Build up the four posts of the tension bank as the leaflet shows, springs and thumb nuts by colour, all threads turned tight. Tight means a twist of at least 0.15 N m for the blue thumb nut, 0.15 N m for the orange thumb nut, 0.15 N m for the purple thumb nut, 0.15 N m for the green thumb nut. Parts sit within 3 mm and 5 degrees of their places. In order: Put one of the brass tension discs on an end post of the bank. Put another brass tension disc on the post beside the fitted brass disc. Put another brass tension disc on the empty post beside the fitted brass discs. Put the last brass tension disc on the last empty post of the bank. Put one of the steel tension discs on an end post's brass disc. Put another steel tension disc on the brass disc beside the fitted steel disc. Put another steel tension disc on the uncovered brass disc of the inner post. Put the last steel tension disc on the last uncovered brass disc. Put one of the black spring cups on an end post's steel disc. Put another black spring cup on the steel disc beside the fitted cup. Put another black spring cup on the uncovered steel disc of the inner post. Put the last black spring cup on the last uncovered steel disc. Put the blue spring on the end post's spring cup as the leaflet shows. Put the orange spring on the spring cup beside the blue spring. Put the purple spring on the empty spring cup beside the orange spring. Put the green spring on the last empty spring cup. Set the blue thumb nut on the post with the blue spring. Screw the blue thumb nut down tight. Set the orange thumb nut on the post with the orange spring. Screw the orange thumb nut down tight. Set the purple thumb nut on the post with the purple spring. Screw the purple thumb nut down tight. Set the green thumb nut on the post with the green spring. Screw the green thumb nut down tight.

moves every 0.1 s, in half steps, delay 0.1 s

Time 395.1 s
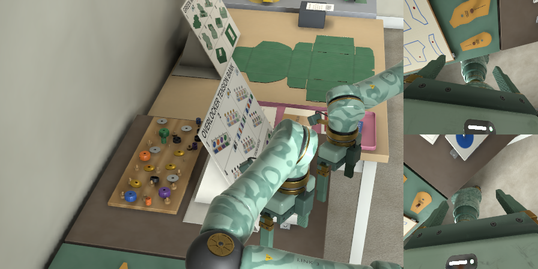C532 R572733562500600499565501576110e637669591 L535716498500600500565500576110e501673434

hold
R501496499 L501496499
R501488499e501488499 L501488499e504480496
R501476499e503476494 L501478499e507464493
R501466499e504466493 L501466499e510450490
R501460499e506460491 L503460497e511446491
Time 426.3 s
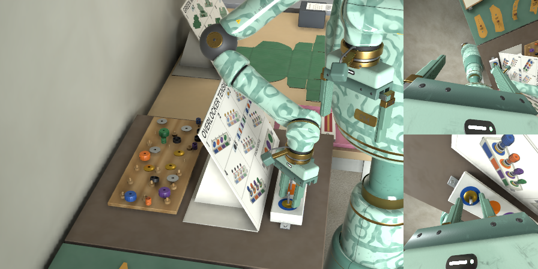C532 R549760585491600500443495582038e505670624 L561658505500600500433500575110e627599474

R458426459502484500500
R436426440504478500500
R418428425504472500500e470422474
R411434422504466498500e475426476
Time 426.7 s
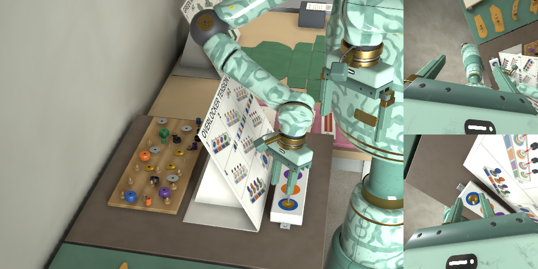C532 R541745578491600500435494576038e499659621 L561657506500600499433500575110e627599474

R402440424504462498500
R396446430504460498500
R387452441504458498500
R381460453504454498500
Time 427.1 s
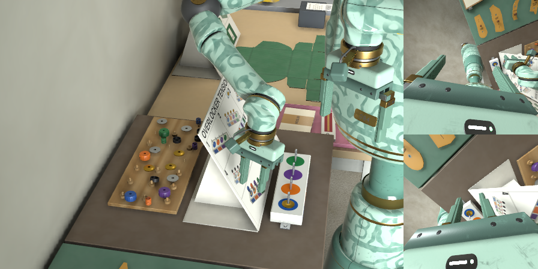C532 R521733562492600500418494556038e494645618 L561658505500600499433500575110e627599474

R373468472502452498500
R368476492502452498500
R367486516502450498500
R370492534504448498500
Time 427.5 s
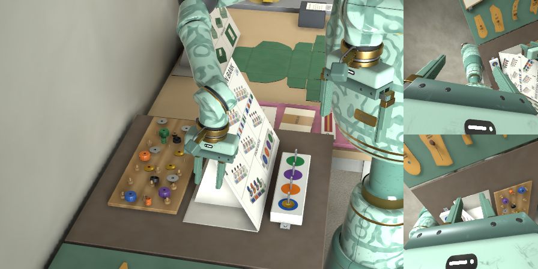C532 R491725555495600500403495522038e492640622 L561657505500600500433500575110e627599474

R380502557504448498500
R395512578502448498500
R416526599502448498500
R439538614502450498500
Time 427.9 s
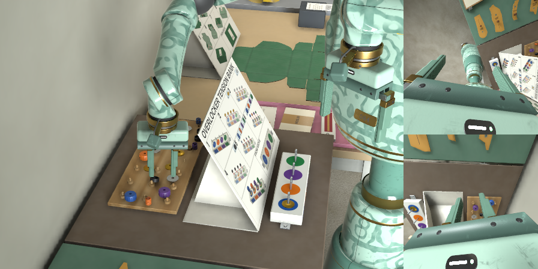C532 R470726566496600500401496490038e492642629 L561658505500600500433500575110e627599474

R459548622502452498500
R472552623500452498500
R482556623500454498500e512510573
R490558624500456498500
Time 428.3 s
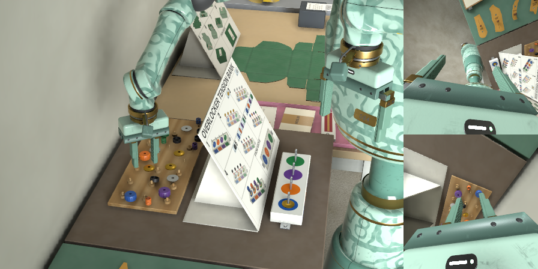C532 R459735590498600500410498456038e493646645 L561657506500600500433500575110e627599474

R495562622500460498500
R499566620500464498500
R501568612500468498500
R504568602500472498500
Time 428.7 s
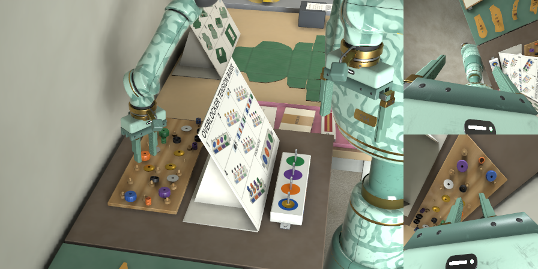C532 R458748616499600500426499432038e497649658 L561657506500600500433500575110e627599474

R503562578500478500500
R503550546500486500500
R503530520502492500500
R502512508
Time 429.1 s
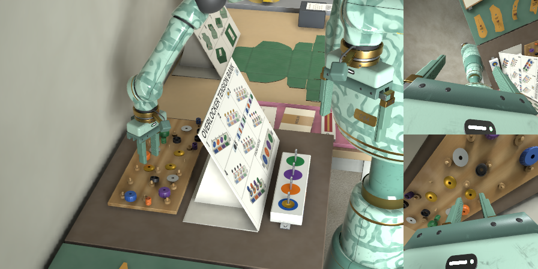C532 R458761632500600499438500422038e500655661 L561657506500600500433500575110e627599474

hold
hold
R498506496
R496514494
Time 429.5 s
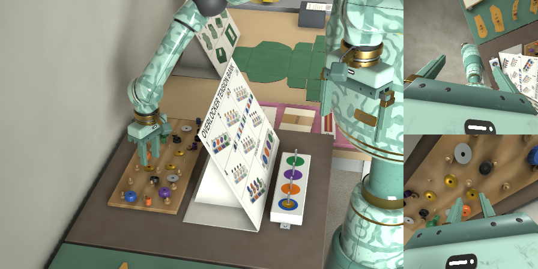C532 R458763633500600500439500421038e500656661 L561657506500600500433500575110e627599474

R496520496
R498522498
R500520500
R500516500
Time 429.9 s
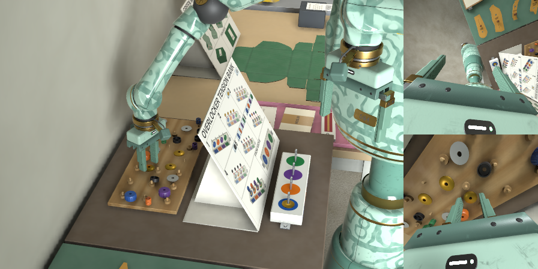C532 R457768632500600500439500421038e501661657 L561657505500600500433500575110e627599474

hold
R500502500
hold
hold
R502500500498500500484
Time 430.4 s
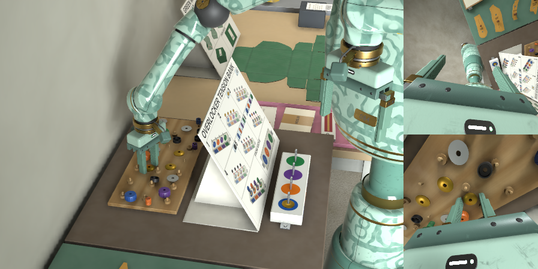C532 R457769633500600500439500421038e502662656 L561657505500600500433500575110e627599474

hold
hold
hold
hold
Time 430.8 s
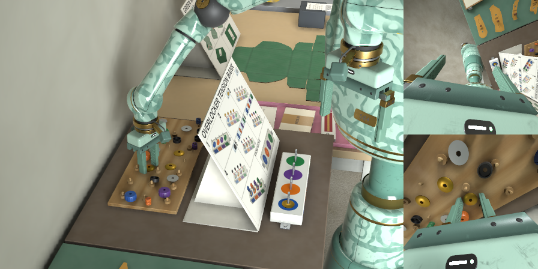C532 R457769633500600499439500421038e502662656 L561657506500600500433500575110e627599474

R500500500
hold
hold
R500488500
R500468500
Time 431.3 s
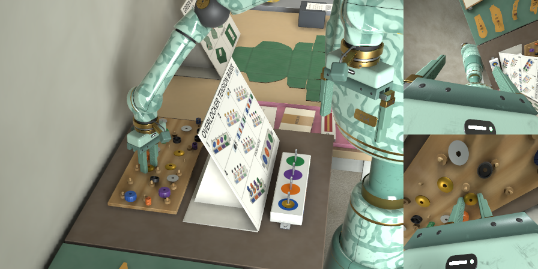C532 R457769633500600500439500421031e502661657 L561657505500600500433500575110e627599474

R503450484
R507446456e483458509
R513452423500498500500
R517462393
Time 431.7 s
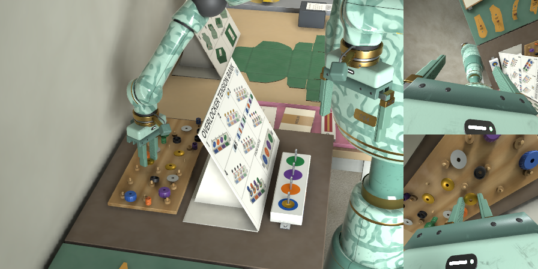C532 R458761629500600499439499421031e500655660 L561657506500600499433500575110e627599474

R522474373502496500500
R522484367
R526490365500496500500
R528492367498496500500e497514410
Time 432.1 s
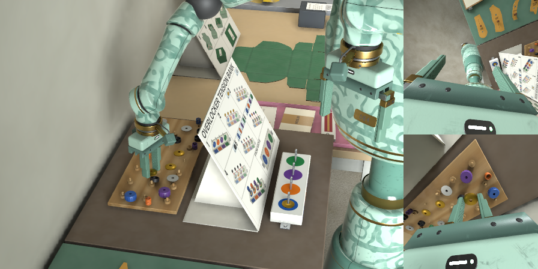C532 R462755601500600500441500419031e496655644 L561657505500600499433500575110e627599474

R532492368498496500500e502510402
R534492370500494502500
R542492372500494502500
R552490375500496500500
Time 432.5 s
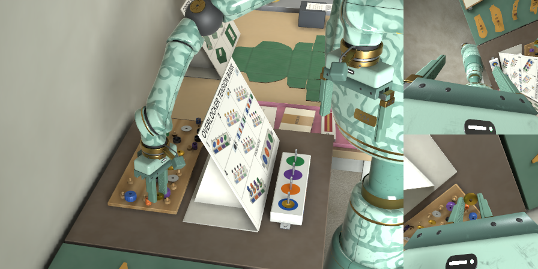C532 R468753576500600500444500417031e497657629 L561657506500600499433500575110e627599474

R567486386500496500500
R584480401500494502500
R601470422498494502500e505482456
R615462447498494500500
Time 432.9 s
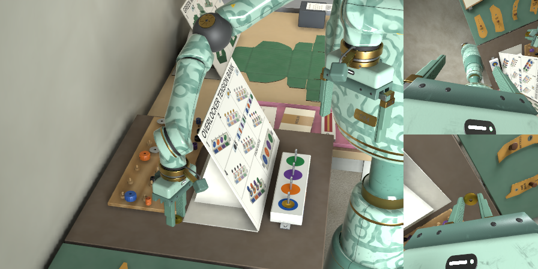C532 R485750550499600500447500415031e502657609 L561658505500600500433500575110e627599474

R622458469
R625456488500496498500
R621464515500494498500
R613478549500494498500
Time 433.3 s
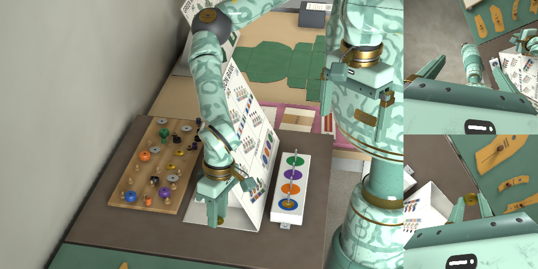C532 R507742544499600499449499414031e500653608 L561657505500600500433500575110e627599474

R603494580500496498500
R590504602502496498500
R581514613502496498500
R575520617502496498500e492516558
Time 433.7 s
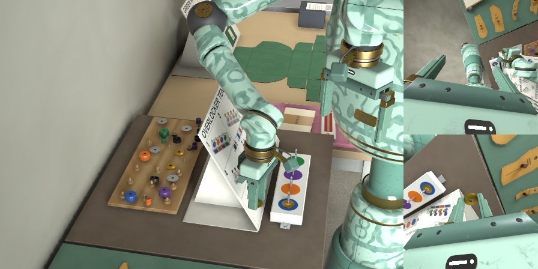C532 R528740558499600499453499412031e498652615 L561657505500600500433500575110e627599474

R571524619500496498500e496522560
R567526620500496498500
R561530616
R556532608502498500500
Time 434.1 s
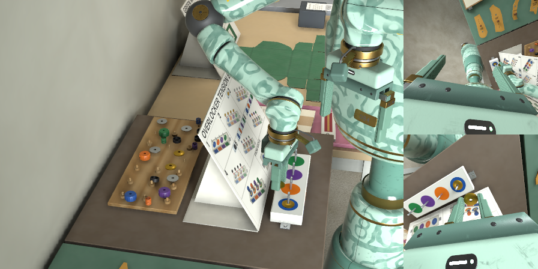C532 R543745582500600499455499411031e497657628 L561658505500600500433500575110e627599474

R545532587502498500500
R529530558
R514524529
R505512510
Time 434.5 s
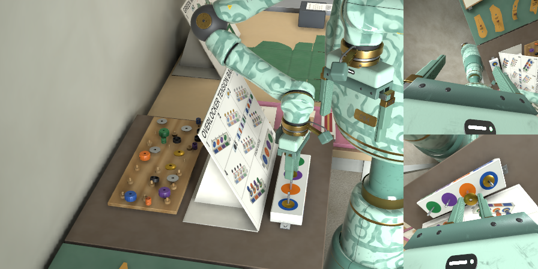C532 R552752601500600500456500410031e500665638 L561657506500600500433500575110e627599474

R502502502500498500500
hold
hold
R500500502
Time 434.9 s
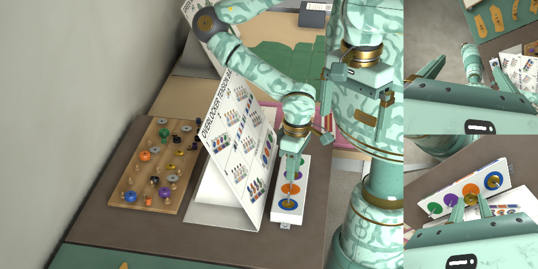C532 R553753601500600500457500410031e500665639 L561657505500600500433500575110e627599474

R496500502
R496502502
R498506502
R500508502
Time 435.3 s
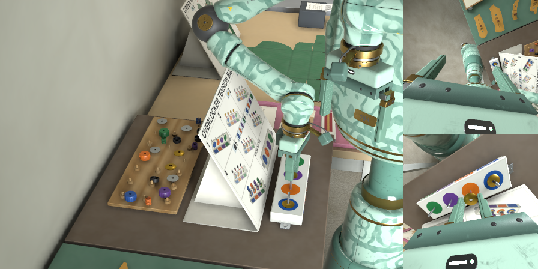C532 R552754602500600500457500410031e500665639 L561657505500600500433500575110e627599474

R502508500
R502510498
R500510500
R500510500
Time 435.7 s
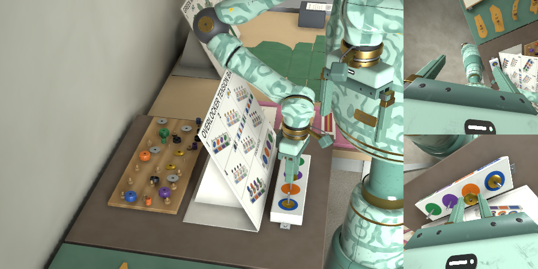C532 R552756601500600500457500410031e501666639 L561657505500600500433500575110e627599474

R500510502
R500510500
R500510500
R500510500
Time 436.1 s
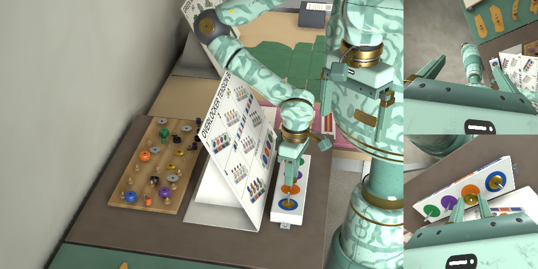C532 R552758601500600500457500410031e502667639 L561657505500600500433500575110e627599474

R500510500
R500510500
R500510500
R500510500
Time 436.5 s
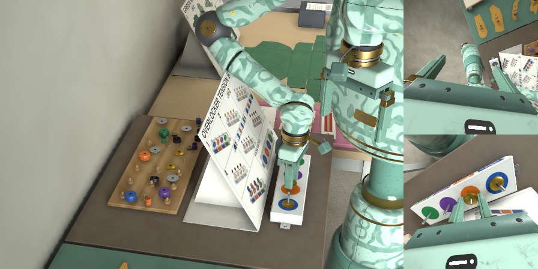C532 R552760601500600500457500410031e502668638 L561657505500600500433500575110e627599474

R500510502
R500510502
R500510502
R500510500
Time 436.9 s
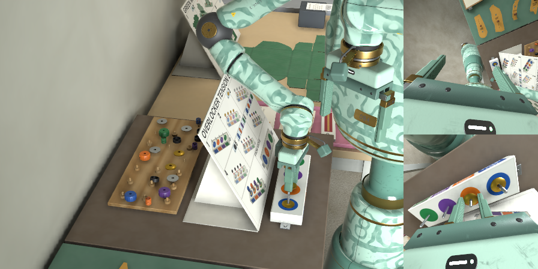C532 R552762601500600500457500410031e503669638 L561657505500600500433500575110e627599474

R500510500
R500508500
hold
hold
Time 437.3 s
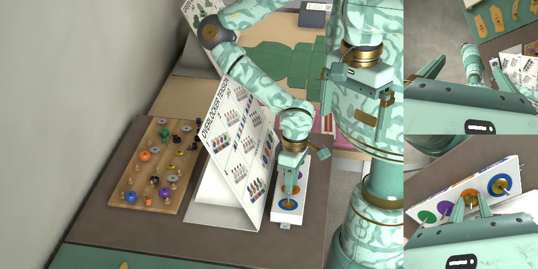C532 R552764601500600500457500410031e504670638 L561657505500600500433500575110e627599474

hold
R500500500500500500510
R500500500500500500507
hold
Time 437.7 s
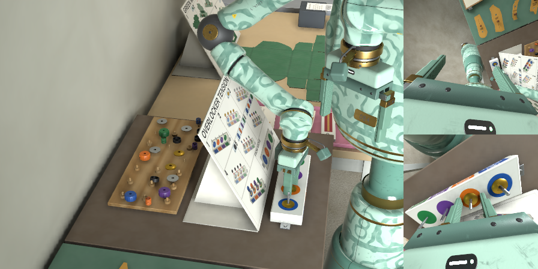C532 R552764601500600500457500410041e504670638 L561657505500600500433500575110e627599474

hold
R502488502
R502466502
R496448494
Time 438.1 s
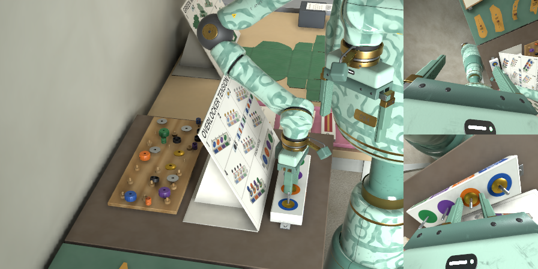C532 R552763602500600500457500410038e503670638 L561657505500600500433500575110e627599474

R491436481e478464493
R478436459e476458474
R462442428
R450452403
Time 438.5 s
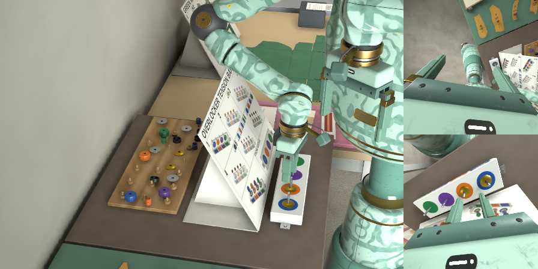C532 R548748593500600500457500410038e498661634 L561657506500600499433500575110e627599474

R444460392
R441466388
R439470388
R433476390
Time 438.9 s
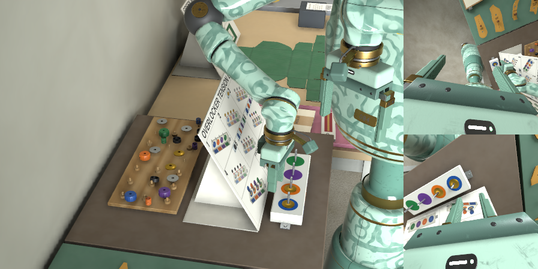C532 R537742573500600500457500410038e496654624 L561657505500600499433500575110e627599474

R428480391
R420488401
R411500414
R398512438
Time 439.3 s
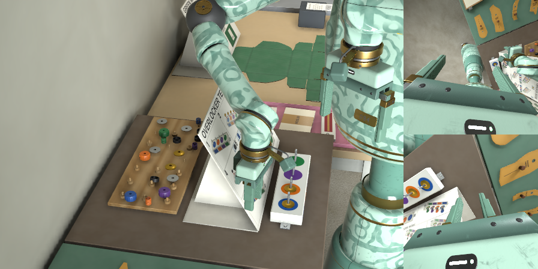C532 R522738551501600500457500410038e498650612 L561657505500600499433500575110e627599474

R386524469500500502500
R376532496
R375534516
R378532535
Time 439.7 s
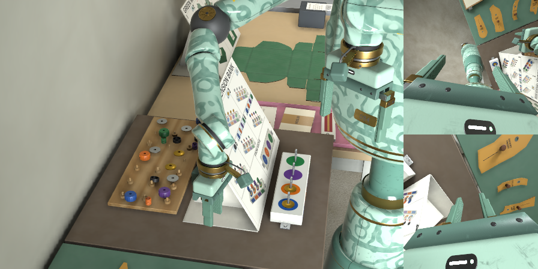C532 R495744546501600500457500410038e500654609 L561657505500600499433500575110e627599474

R386528557
R403526582
R423522606e480500569
R447520621e475492585
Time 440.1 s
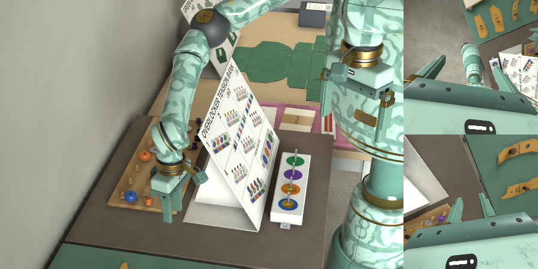C532 R474749561500600500457500410038e499657618 L561658505500600500433500575110e627599474

R466514626500500500500
R482514631
R492512632
R500512632
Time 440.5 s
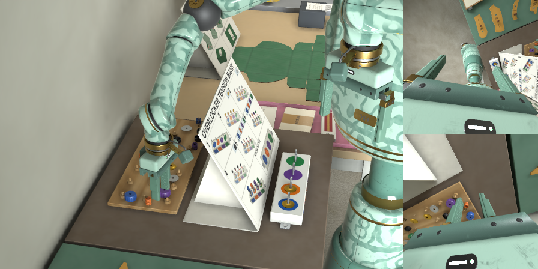C532 R469752588500600500457499410038e495654640 L561658505500600500433500575110e627599474

R504512630
R508514631
R512516629
R513520623
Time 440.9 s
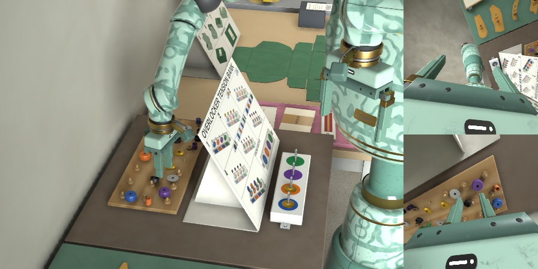C532 R470755611499600500457499410038e497652655 L561657505500600500433500575110e627599474

R513526613
R510528591
R508530559
R504522528
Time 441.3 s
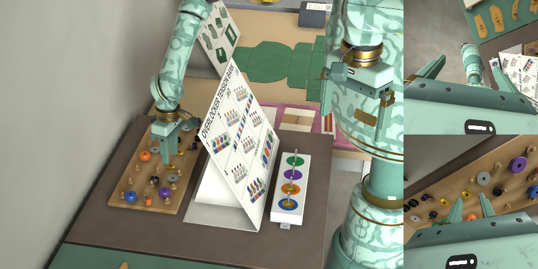C532 R472761634499600500457499410038e502650669 L561657506500600500433500575110e627599474

R501510510
hold
hold
R500508496500500498500
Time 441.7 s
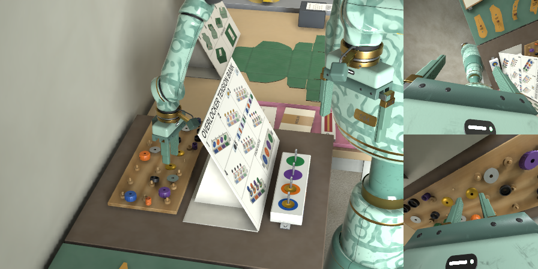C532 R472763635499600500457500410038e502651669 L561657505500600500433500575110e627599474

R500516492
R500520494
R500520498
R502520500e497510484
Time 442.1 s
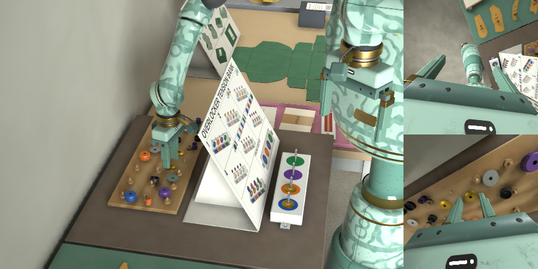C532 R472766634501600500457500410038e502653667 L561657505500600500433500575110e627599474

R502518500
R500510500
hold
hold
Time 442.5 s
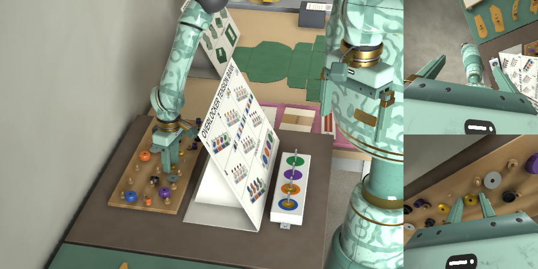C532 R472769634501600500457500410038e501655664 L561657505500600500433500575110e627599474

hold
R500500500500500500484
hold
hold
hold
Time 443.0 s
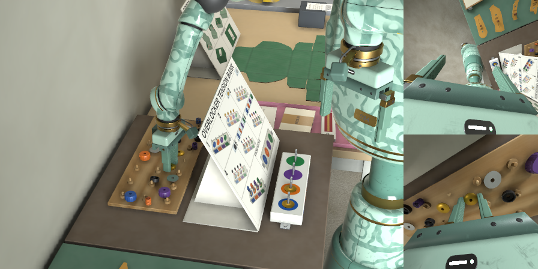C532 R472769634500600500457500410031e501655664 L561657505500600500433500575110e627599474

R502496500
R502478500
R498458496
R496446470
R494444440
